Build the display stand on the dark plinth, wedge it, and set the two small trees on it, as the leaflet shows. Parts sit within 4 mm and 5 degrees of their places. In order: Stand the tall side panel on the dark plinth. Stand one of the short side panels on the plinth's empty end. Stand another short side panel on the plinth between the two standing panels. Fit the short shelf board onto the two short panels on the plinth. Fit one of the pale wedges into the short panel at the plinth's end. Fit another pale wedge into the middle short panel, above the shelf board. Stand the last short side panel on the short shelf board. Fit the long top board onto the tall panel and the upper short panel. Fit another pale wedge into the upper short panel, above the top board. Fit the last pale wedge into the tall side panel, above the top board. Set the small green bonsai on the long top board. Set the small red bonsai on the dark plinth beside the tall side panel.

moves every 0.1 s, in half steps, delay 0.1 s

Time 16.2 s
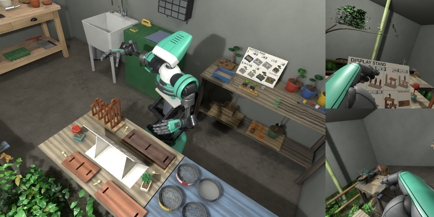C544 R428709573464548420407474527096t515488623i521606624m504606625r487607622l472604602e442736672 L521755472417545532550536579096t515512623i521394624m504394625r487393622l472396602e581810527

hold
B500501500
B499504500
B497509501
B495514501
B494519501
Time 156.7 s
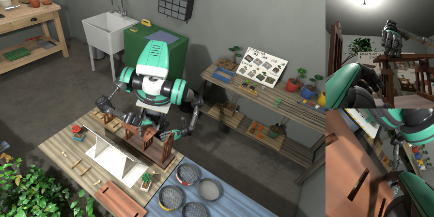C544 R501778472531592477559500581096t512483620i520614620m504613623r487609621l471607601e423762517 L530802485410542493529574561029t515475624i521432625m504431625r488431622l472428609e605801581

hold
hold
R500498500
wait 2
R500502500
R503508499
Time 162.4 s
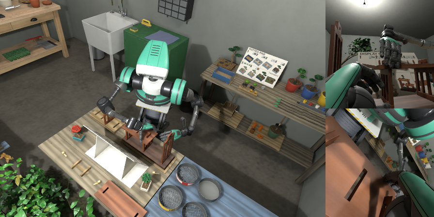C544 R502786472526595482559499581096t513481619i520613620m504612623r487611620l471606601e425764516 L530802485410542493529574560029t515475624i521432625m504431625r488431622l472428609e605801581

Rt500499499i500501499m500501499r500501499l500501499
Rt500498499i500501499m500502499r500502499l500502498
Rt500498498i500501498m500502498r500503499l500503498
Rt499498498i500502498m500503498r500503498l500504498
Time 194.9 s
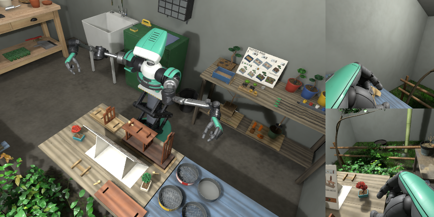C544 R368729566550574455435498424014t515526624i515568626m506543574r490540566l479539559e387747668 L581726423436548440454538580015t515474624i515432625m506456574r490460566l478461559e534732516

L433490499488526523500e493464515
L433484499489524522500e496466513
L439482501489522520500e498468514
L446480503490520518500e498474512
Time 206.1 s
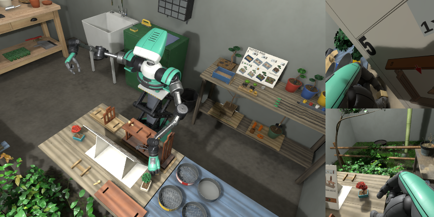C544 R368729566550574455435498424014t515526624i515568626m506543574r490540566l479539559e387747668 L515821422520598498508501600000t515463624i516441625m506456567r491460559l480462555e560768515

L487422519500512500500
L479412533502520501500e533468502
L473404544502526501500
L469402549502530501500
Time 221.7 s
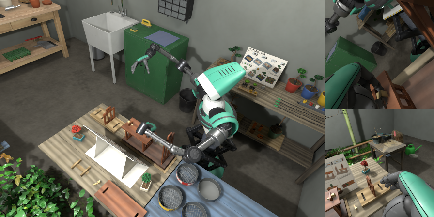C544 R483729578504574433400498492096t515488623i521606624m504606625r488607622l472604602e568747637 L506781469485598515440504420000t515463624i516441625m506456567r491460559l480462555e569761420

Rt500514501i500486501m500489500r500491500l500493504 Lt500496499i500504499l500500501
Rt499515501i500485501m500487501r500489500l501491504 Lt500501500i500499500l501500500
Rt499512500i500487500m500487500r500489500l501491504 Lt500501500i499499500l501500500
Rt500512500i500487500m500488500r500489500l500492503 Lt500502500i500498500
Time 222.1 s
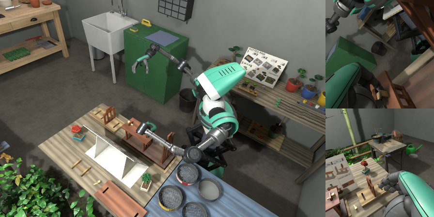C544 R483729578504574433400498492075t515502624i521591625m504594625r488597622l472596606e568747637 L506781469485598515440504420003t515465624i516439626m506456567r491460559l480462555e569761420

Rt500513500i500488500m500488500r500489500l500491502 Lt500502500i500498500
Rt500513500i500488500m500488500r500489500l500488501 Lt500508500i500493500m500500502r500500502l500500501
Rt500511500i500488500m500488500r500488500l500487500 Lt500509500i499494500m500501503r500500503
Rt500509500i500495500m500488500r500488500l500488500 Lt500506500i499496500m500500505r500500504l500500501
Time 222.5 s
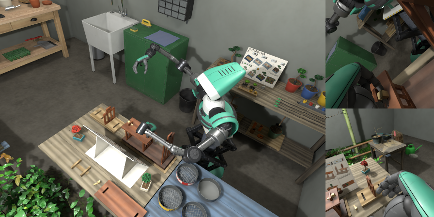C544 R483729578504574433400498492045t515517624i521575625m504579625r488583622l473583609e568747637 L506781469485598515440504420009t515470624i516434626m506456568r491460560l480463556e569761420

Rt500502500i500496500m500495500r500489500l500494500 Lm500500505r499499503l500500501
Rt500502500i500498500m500495500r500495500l500495500 Lm500500502r499499503
Rt500503499m500499499r500496500l500497500 Lm500500502r500500502
Rt500499500i500499500m500499500r500499500l500499500 Lr500500502l500499501
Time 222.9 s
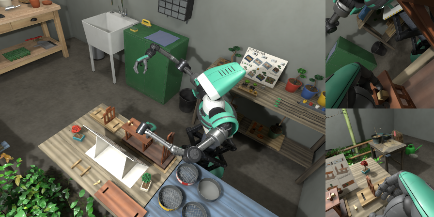C544 R483729578504574433400498492032t515522625i521569625m504570625r488571622l472573609e568747637 L506781469485598515440504420014t516474624i515432626m506457572r490459564l479463557e569761420

Rt500502500i500499500m500499500r500498500l500499500 Lm500500502r500500502
Rt501511498i500494499m500497500
Rt500501500i500499500m501500500 Ll500499501
R495504496500502500500t500499500i500501500m500500501
R480520483500508500500m500501500 L500498500l500500501
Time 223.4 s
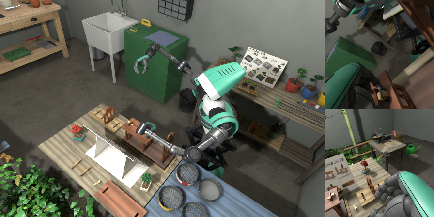C544 R483729578504574433400498492022t515530623i521565625m504568625r488569622l472572609e568747637 L506781469485598515440504420014t516474624i515432626m507457574r490459566l479462558e569761420

R462540469500516500500 L501492498l500500501
R445558457498524499500i500501500 L504470495
R437566448498528499500 L507448485500496500500
R432570444498530499500 L506430470500486500500
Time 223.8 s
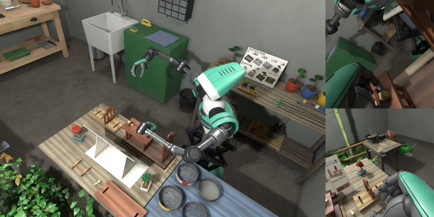C544 R476736573497574432400498502029t515525624i521568625m504569625r488569622l472572609e566748636 L506779469485598515440504420014t516474624i515432626m507457574r490459566l478461559e569760420

R431570441499530502500 L503426453500476500500
R430572443499530502500 L500424441500468500500e522462471
R431572441497530501500 L502428435500464500500
R428574443497532501500e454512455 L500428435500462500500
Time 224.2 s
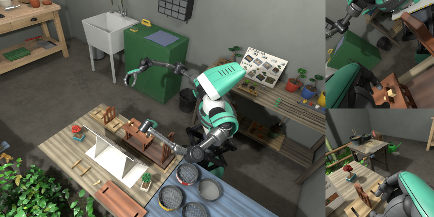C544 R461750561484573433402498522029t515525624i521569625m504569625r488569622l472572609e559752631 L507764461483598513453504412014t515474624i515432626m507457574r490459566l478461559e571754416

R428572443497532501500e450512446 L500426435500462500500
R430570443499532502500 L500426435500462500500
R432572444500530500500 L500426435499462502500
R435564447500528500500 L498428436500462500500
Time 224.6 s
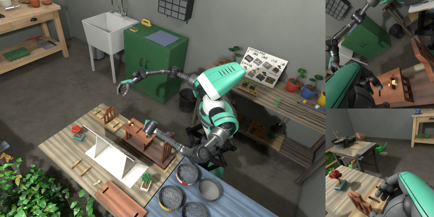C544 R447765549470572437409499541029t515525624i521569625m504569625r488569622l472572609e549755620 L507749447480598509478504403014t515474624i515432626m507457574r490459566l478461559e576747411

R444556454498526499500 L499430439500462500500
R455544464499522502500 L500436443498466499500
R468532477499516502500 L502444450497472501500
R485516489 L502454463499478502500
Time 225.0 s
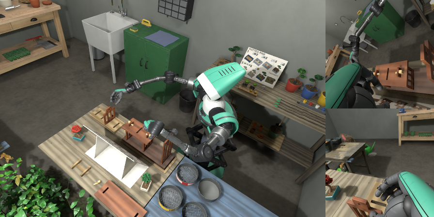C544 R435777540461571442417500556029t515525624i521569625m504569625r488569622l472572609e541759606 L507736434479598503504504400014t515474624i515432626m507457574r490459566l478461559e578740410

L500468475499484502500
L500482487500490500500
R499498502
hold
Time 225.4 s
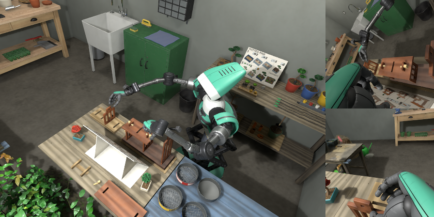C544 R433779538458571443419500559029t515525624i521569625m504569625r488569622l472572609e540760603 L507729428478598501516504401014t515474624i515432626m507457574r490459566l478461559e579736411

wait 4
R500498500
hold
hold
R494510492
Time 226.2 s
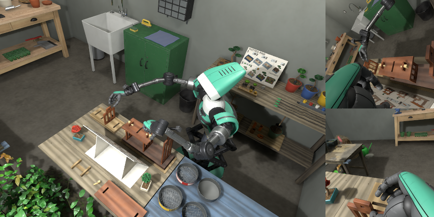C544 R432779538458571443419500559029t515525624i521569625m504569625r488569622l472572609e540760603 L507729428479598501516504401014t515474624i515432626m507457574r490459566l478461559e579736411

R487524483499502502500
R482534477
R482532477
R484526478e492502474
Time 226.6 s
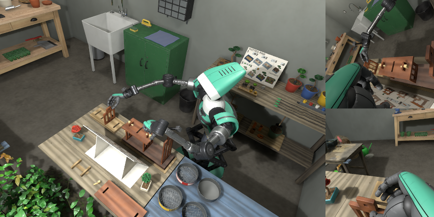C544 R429784535457570443420499560029t515525624i521569625m504569625r488569622l472572609e538761599 L507729428479598501516504401014t515474624i515432626m507457574r490459566l478461559e579736411

R487522483
R492512491
hold
hold
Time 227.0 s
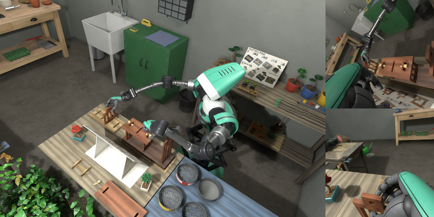C544 R427788532457570443420499560029t515525624i521569625m504569625r488569622l472572609e537762594 L507729428479598501516504401014t515474624i515432626m507457574r490459566l478461559e579736411

hold
R500498500t501511501i501494501m500494501
Rt501515499i501487496
Rt502516499i500487497m500493501
Rt502514497i499488496m500492499
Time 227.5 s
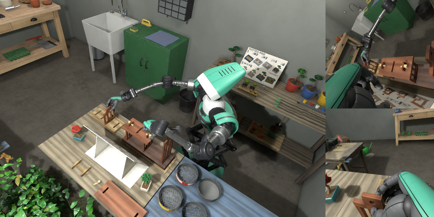C544 R427788532457570443420499560011t516536624i522560624m504564626r488569622l472572609e537762594 L507729428479598501516504401014t515474624i515432626m507457574r490459566l478461559e579736411

Rt502516496i499488495m500491498
Rt503523492m500491498
Rt503525491m500490497
Rt502525490m501490496
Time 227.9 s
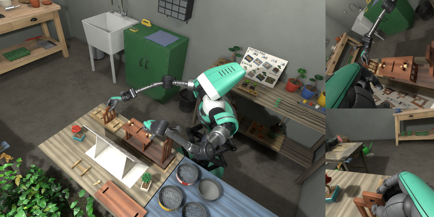C544 R427787532457570443420499560005t516539625i522559623m504559626r488569622l472572609e537762594 L507729428479598501516504401014t515474624i515432626m507457574r490459566l478461559e579736411

Rt502526489
Rt501527488
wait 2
R502476501
R503454497
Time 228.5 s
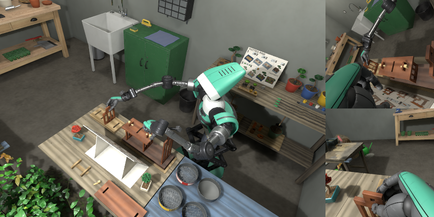C544 R427787532457570443420499560004t516540625i522560624m504559627r488569622l472572609e537762594 L507729428479598501516504401014t515474624i515432626m507457574r490459566l478461559e579736411

R514440484
R528442467
R546438450
R556434438e499472497
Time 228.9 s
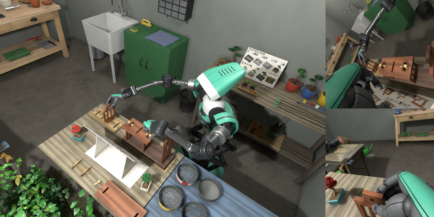C544 R430778529457570443420499560004t516540625i522560624m504559627r488569622l472572609e536759594 L507729428479598501516504401014t515474624i515432626m507457574r490459566l478461559e579736411

R563430437
R562424440
R563422443
R564420445
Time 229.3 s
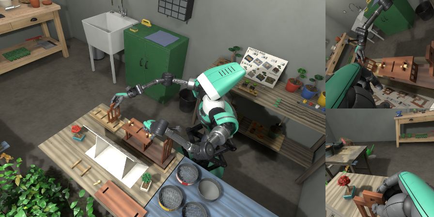C544 R442764517457570443420499560004t516540625i522560624m504559627r488569622l472572609e536753593 L507729428479598501516504401014t515474624i515432626m507457574r490459566l478461559e579736411

R566420448e497460478
R568422449e497458476
R569426449e499460472
R574430447e499464470
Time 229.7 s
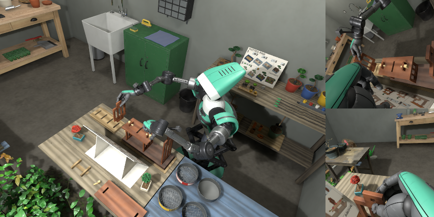C544 R455748506457570443420499560004t516540625i522560624m504559627r488569622l472572609e535745588 L507729428479598501516504401014t515474624i515432626m507457574r490459566l478461559e579736411

R579438446e499464464
R583454445501498498500e501470466
R590474443e501482466
R592502446e499492470
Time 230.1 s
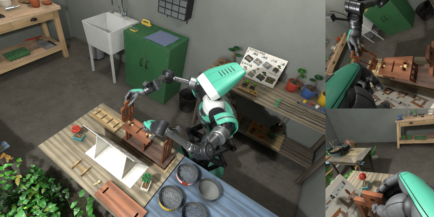C544 R471736495457571443420499560004t516540625i522560624m504559627r488569622l472572609e535739581 L507729428479598501516504401014t515474624i515432626m507457574r490459566l478461559e579736411

R581530453e497508476
R562548466e497516484
R537552478e496524492
R516546490e497520501
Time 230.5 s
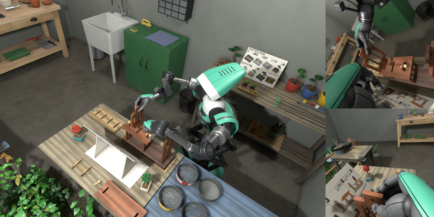C544 R487740486458571443419500559004t516540625i522560624m504559627r488569622l472572609e535739576 L507729428479598501516504401014t515474624i515432626m507457574r490459566l478461559e579736411

R505530497
hold
hold
hold
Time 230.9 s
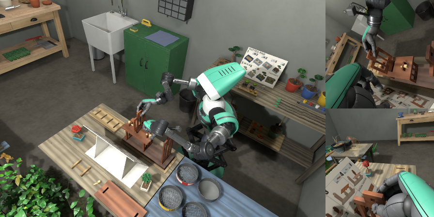C544 R490747484458571443419500559004t516540625i522560624m504559627r488569622l472572609e534742577 L507729428479598501516504401014t515474624i515432626m507457574r490459566l478461559e579736411

R504504499504498501500
R505512497508496503500
R505514497
R503512499
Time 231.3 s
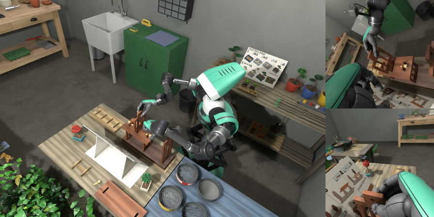C544 R490748484458572445418497558004t516540625i522560624m504559627r488569622l472572609e534742576 L507729428479598501516504401014t515474624i515432626m507457574r490459566l478461559e579736411

R502510501
R502510501
R502506501
hold
